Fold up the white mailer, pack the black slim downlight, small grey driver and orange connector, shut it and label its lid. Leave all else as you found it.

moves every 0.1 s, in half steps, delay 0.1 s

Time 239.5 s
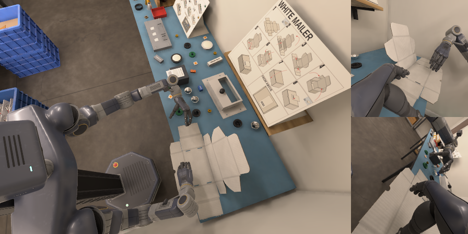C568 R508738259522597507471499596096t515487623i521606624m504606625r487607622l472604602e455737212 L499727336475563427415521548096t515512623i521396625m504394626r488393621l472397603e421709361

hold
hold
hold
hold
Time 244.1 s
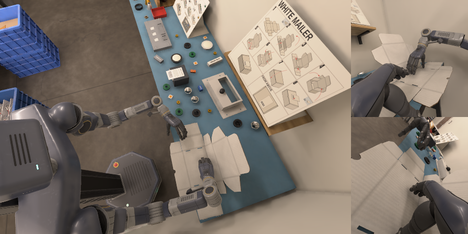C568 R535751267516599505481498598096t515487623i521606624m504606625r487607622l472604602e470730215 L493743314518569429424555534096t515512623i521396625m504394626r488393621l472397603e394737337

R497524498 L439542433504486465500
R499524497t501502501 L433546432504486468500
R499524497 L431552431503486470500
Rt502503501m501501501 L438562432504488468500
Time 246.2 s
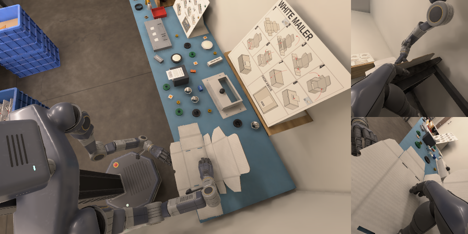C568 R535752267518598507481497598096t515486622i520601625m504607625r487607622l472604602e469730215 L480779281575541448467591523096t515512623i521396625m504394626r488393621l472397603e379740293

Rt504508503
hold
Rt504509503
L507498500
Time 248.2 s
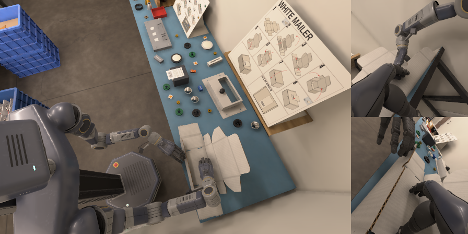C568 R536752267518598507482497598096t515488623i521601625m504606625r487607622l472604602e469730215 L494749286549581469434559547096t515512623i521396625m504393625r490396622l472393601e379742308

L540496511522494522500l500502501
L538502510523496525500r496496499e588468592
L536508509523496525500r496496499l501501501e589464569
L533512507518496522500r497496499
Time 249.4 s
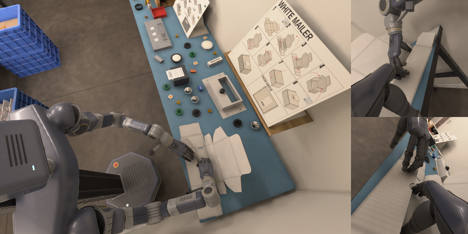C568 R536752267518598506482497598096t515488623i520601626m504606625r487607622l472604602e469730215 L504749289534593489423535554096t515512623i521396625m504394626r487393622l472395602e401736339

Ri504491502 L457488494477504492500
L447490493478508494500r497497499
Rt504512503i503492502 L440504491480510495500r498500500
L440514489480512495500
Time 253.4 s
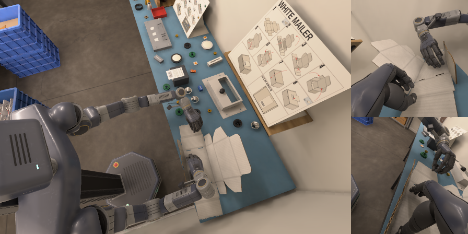C568 R515750271490599499484500599096t515488623i521604625m504606625r487607622l472604602e466732218 L522744327520580443452559565010t516464623i521440624m505439625r488439621l472437609e429710354

Lt501490497i500505499m500503500
Lt499510504i500497502m500499502
Lt500498500i500502500m500501500
Lt499508503i500497502m500500501
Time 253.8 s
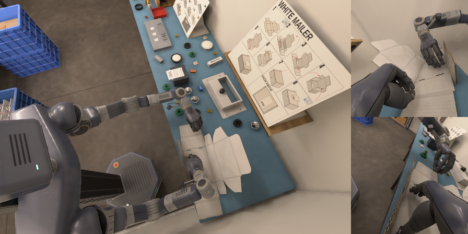C568 R515750271490599499484500599096t515488623i521604625m504606625r487607622l472604602e466732218 L522744327520580443452559565003t516460622i521443625m504440625r488440621l472438609e429710354

L495498497i500498501
hold
hold
Lt500501500
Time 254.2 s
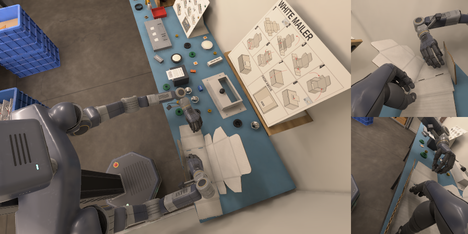C568 R515750271490599499484500599096t515488623i521604625m504606625r487607622l472604602e466732218 L522744327521580443452558565010t515465624i521441626m504441626r488440621l472438609e429710354

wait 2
R494498499
R485498498500504500500
R483500497
R485500494500500500500
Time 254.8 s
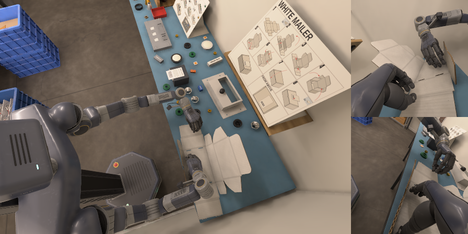C568 R513750271489599499486500599096t515488623i521604625m504606625r487607622l472604602e465732218 L522744327520580443452558565010t515466624i521441626m504441626r488440621l472438609e429710354

R480500491500496500500
R473500487500492500500
R463498484500490500500
R458498481500490500500i501503499
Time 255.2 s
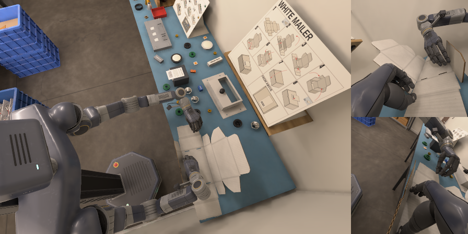C568 R509750269490599498482500598096t515488623i521604625m504606625r487607622l472604602e462734217 L522744327520580443452558565010t515466624i521441626m504441626r488440621l472438609e429710354

R460500482500492500500
R465500485500492500500
R474500490
R483500493499496502500
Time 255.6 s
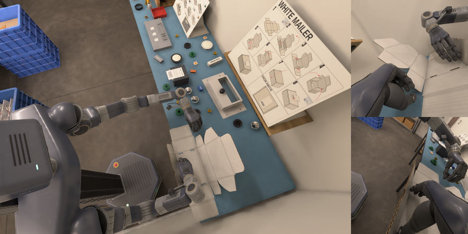C568 R501750265490600498476500597096t515488623i521606624m504606625r487607622l472604602e457737216 L522744327520580443452558565010t515466624i521441626m504441626r488440621l472438609e429710354

R504492500
R528482507
R548484493501508494500i500499500
R556492470503516486500
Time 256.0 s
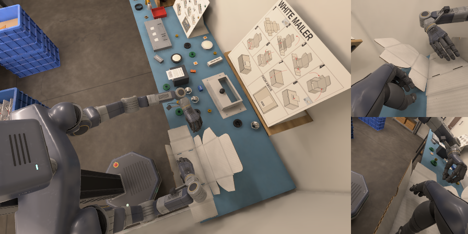C568 R506747265491600498476500597096t515488623i521605624m504606625r487607622l472604602e460735216 L522744327520580443452559565010t515466624i521441626m504441626r488440621l472438609e429710354

R557496457505522482500
R555496456506522481500i500503499
R551498460505520482500
R545498466503518486500
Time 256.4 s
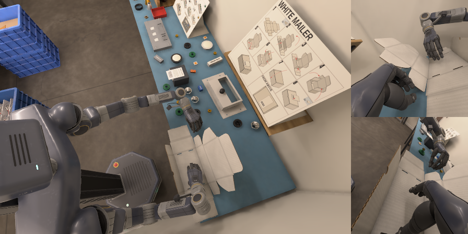C568 R517747257503600502490498600096t515488623i521602625m504606625r487607622l472604602e460735214 L522744327521580444452558565010t515466624i521441626m504441626r488440621l472438609e429710354

R528498479500510491500
R509498492500504496500
hold
hold
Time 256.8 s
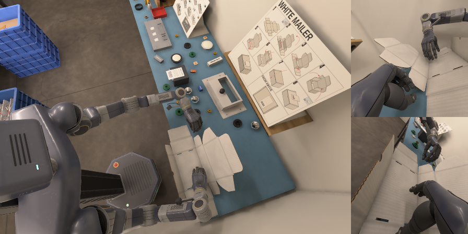C568 R523747253508600503497497600096t515488623i521604625m504606625r487607622l472604602e460735212 L522744327520580443452558565010t515466624i521441626m504441626r488440621l472438609e429710354

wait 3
R497498501
hold
R497498501
hold
hold
R502512501 L527516501500492500500
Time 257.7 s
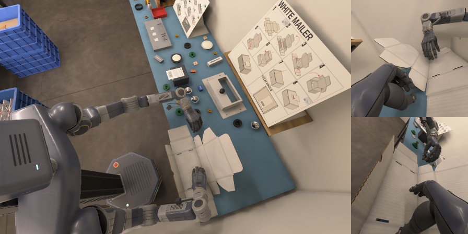C568 R523747254508600503497497600096t515488623i521604625m504606625r487607622l472604602e460735212 L522744327520580443452558565010t515466624i521441626m504441626r488440621l472438609e429710354

R505524503500502500500 L555534504500486500500
R503528502 L550528489500488500500
R500526500500502500500 L527510469
R497524501 L513498461
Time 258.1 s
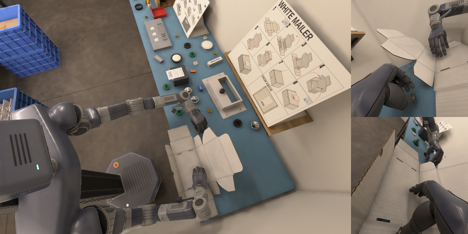C568 R524752254508600503498497600096t515488623i521604625m504606625r487607622l472604602e458736213 L532750324524580445447558561010t515466624i521441626m504441626r488440621l472438609e438706348

R496522500 L509496459
R497524498 L493492473
R499524497i500502499 L469484485e445540531
Ri500503499 L454480492501498498500e427546539
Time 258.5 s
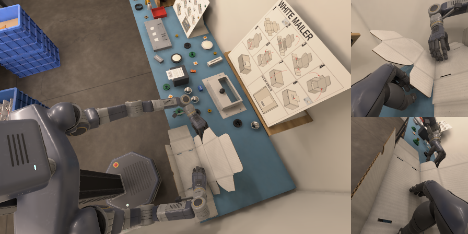C568 R524752254510599503499497600096t514487623i521604625m504606625r487607622l472604602e457736213 L531748319525580445447558561010t515466624i521441626m504441626r488440621l472438609e437708347

Rt502502501 L448478486501496498500
Ri500504499m500501501 L447482479501492498500
R498524496 L450484467505486496500
Rt502503501i500501500m500502501 L459486456506480497500
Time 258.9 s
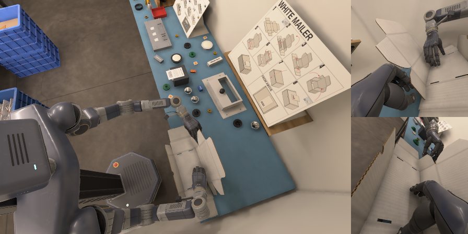C568 R524753254510599503499497600096t514486622i521606624m504606625r487607622l472604602e457736213 L519744315530581449444558559010t515466624i521441626m504441626r488440621l472438609e415722353

Ri501500500 L471486446507478500500
Ri500499500 L483486442507478504500i500498500
Rt502504501i500499500 L490486437504478505500
Rt503504501 L497488436502478504500e486510492
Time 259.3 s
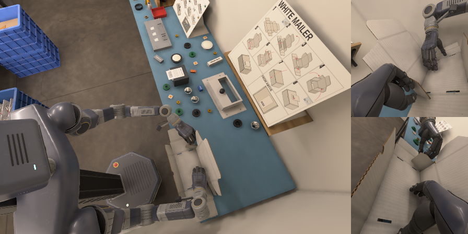C568 R524752254510599503499497600096t514486622i521605624m504606625r487607622l472604602e457736213 L514742305536583458434555552009t515466624i521442625m504441626r488440621l472438609e407727351

L501492438501480503500i501497500
Rt503505502 L509496440502482504500
Rm500502502 L518502441502482504500i500500501m500498500
L531506451502482504500i500501500
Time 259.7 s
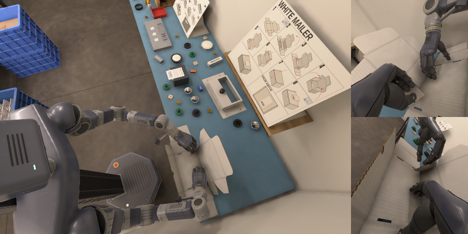C568 R524752254510599503498497600096t515487622i521605624m504606625r487607622l472604602e457736213 L515740292540585465426552543010t515466624i522439625m504442625r488440621l472438609e406729348

L541510464502482504500t500501500i500501500m500497500r500499500l500499500
R498500499t503505501 L518504492503492499500t500510500i500492500m500488500r500491500l500491500
R497462501 L473492524503510495500t500513500i500487500m500483500r500487500l500490500
R491446504497508501500 L441480547502522492500m500484500l500490500e447498541
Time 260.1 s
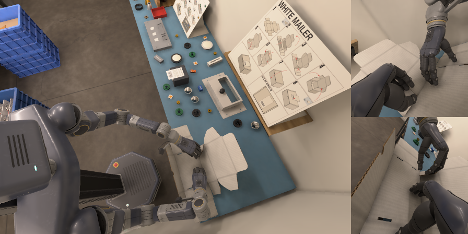C568 R524751254508600503498497600096t516491624i521605624m504608627r487607622l472604602e458736212 L520742287542586470423551538021t515471624i521435626m504434625r488435621l472433609e411730344

R475458507497524498500t499497500m500499499 L426472550503526490500m499489499l500494500e442496541
R468476507497532498500t498496499 L425472547503526490500m500499500e444498530
R468482507497534501500m500499499 L429476544503526490500m500505500e448498519
R473482507496534500500 L426482533500526493500i500501500m500506501
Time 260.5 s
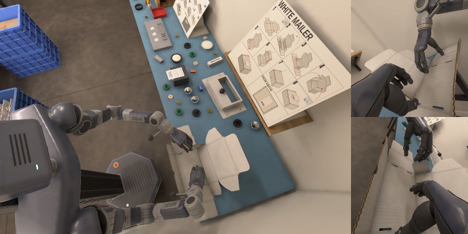C568 R519743255509600499516500599096t516489623i521605624m504607626r487607622l472604602e456737213 L505736297542583464435555552039t515479624i521427625m504423625r488427621l472425609e399730351

R473482510496534500500t499499500 L417488517496524495500i499500500m500501500
R472478512496534500500 L411492507494522494500m500501500
R471476511496534500500 L410492504494520494500m500501500
R472474509496534500500 L415500500493518496500e442520456
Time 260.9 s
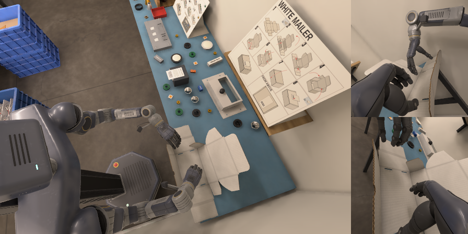C568 R514739257508599493541503591096t515488623i521605624m504607626r487607622l472604602e451739215 L488733301540580455447560560037t515479624i521428625m504426625r488427621l472425609e386734347

R473474510496534500500 L418512495493518496500
R475476511496534500500 L420522491493520496500i501500500
R473480510496534500500 L419526488491522495500e454512444
R472488509496534500500 L439520490493518496500e463500476
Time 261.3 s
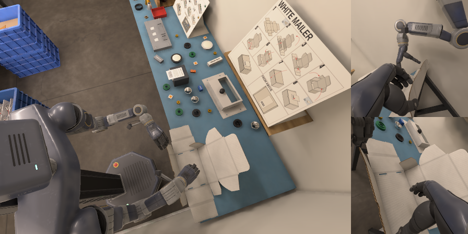C568 R508734259506599488564505577096t515488623i521605624m504607626r487607622l472604602e449739217 L471736300537576446457565563036t515479624i521428625m504427625r488427621l472425609e374739334

R470496508496534500500 L468510496
R468502507496534500500
R468504504496534500500
R467506502496534500500
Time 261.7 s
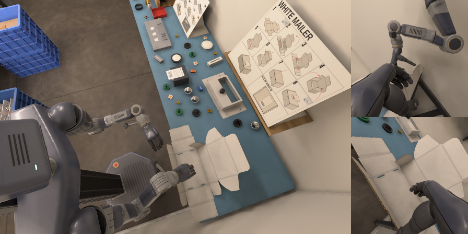C568 R501733261503599483581507557096t515488623i521605624m504607626r487607622l472604602e448740219 L465738299535574443462567564036t515479624i521428625m504427625r488427621l472425609e368738331

R466506499496534500500
R474504497497524501500
R488502498498510499500
R497500498500502500500
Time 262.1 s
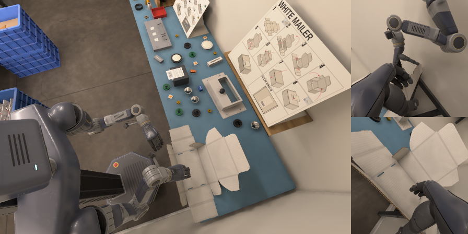C568 R495734261499598481592508539096t515488623i521605624m504607626r487607622l472604602e445740220 L465738299534574443462567564036t515479624i521428625m504427625r488427621l472425609e369738331

hold
hold
R502518501
R508544502500502500500
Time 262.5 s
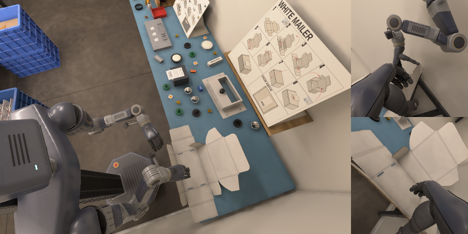C568 R496734261499598481592508539096t515488623i521605624m504607626r487607622l472604602e445740220 L465738299534574443462567564036t515479624i521428625m504427625r488427621l472425609e369738331

R511560501
R512564502500502500500
R509556500
R504540500
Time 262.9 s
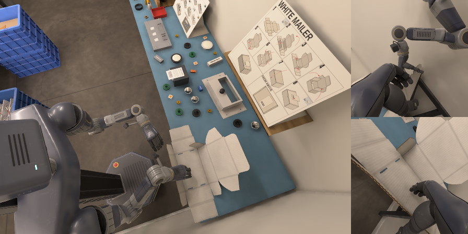C568 R498747262498598480592509537096t515488623i521605624m504607626r487607622l472604602e436742216 L465738299534574443462567564036t515479624i521428625m504427625r488427621l472425609e369738331

R500528500
R500524500
R501526494499492502500
R506524490497480505500i500501500
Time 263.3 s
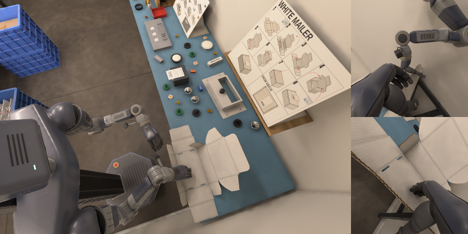C568 R499751262502598482592506538096t515488623i521605624m503605625r487607622l472604602e431742215 L464738299534574443462567564036t515479624i521428625m504427625r488427621l472425609e369738331

R510522487496472507500
R511522485495468509500m502504501
R511520485497468510500 L504516500505506503500
R511520485497468510500i501502499m502507501 L506542501511516504500
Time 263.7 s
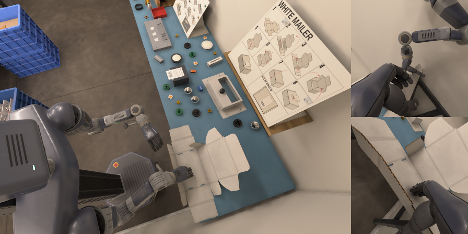C568 R501752260508598483581504559096t515488623i520605624m504602625r487607622l472604602e427743214 L464739299533575443463566565036t515479624i521428625m504427625r488427621l472425609e369738332

R511522485495468509500i501502499m502509500 L509558500516522509500
R511522485494468510500i501502499m501510500 L511562501516522509500
R511520485494468510500m501511500 L522540510513516505500
R511520485494468510500i501500500 L537508519
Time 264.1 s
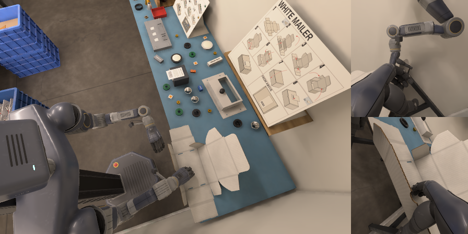C568 R503752257511598484567504574096t515488623i521607623m504603625r487607622l472604602e427743214 L465751299521582447470557576036t515479624i521428625m504427625r488427621l472425609e375737339

R509520489494476510500i501498501m501511501 L548486525e544476555
Ri500498501m500511500 L551482527
R501522498493498508500i500498501m500512500 L553482524
R499522497 L555484517500500500500
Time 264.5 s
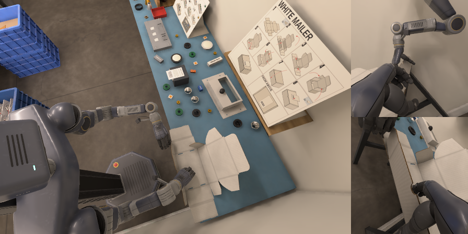C568 R505752256513598486556504583096t515488623i522606624m505606625r487607622l472604602e429743214 L475748305520583448471556578036t515479624i521428625m504427625r488427621l473425609e385732351

Ri499499500 L557486509
L560488500500500500500
Rm500506500 L557490489500502500500
Rm500505500 L553492480e554476510
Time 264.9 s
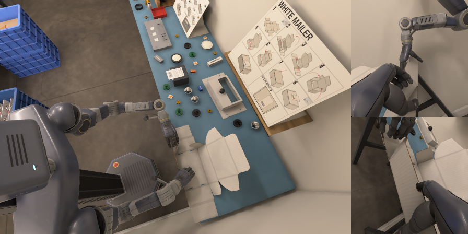C568 R505752256514598487556503583096t515488623i521606624m504609625r487607622l472604602e428743214 L487745306519583448471556578036t515479624i521428625m504427625r488427621l473426609e397727356

L548494468500504500500e551478504
Ri500498500m500504500 L543496460500506500500e550484497
Ri500497501 L540498454500506500500e549486491
Ri500496501m500503500 L537500452500506500500e546486487
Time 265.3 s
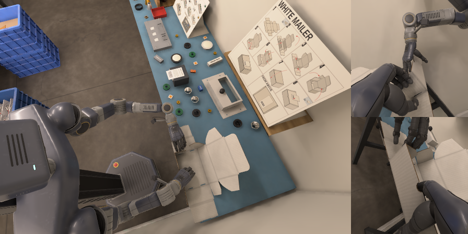C568 R505752256514598487556503583096t515488623i521605624m504609625r487607622l472604602e428743214 L497744299517583447474556579036t515479624i521428625m504429625r488427621l472425609e409722357

Ri500493502 L520504449500508500500e533492487
Ri500493502m500503501 L495508449501510498500
Ri500491503m500503501 L484496468501508498500i499497500
Ri500490503m500502501 L489476499
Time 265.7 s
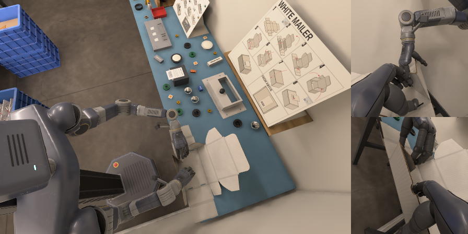C568 R505752256514598487556503583096t515488623i521604624m504608625r487607622l472604602e428743214 L499744288514583446480556581036t515479624i521429625m504428625r488427621l472425609e416720354

Ri500490503 L496464519
Ri500490502 L500460523t500501500i500497501m500498500r500499500l500498500
Ri500490502 L494466527496494500500t500510500i501488500m500490500r500490500l501493500
Rm500502500 L483476534492484498500t500518500i501477499m500482500r500484501l501486500
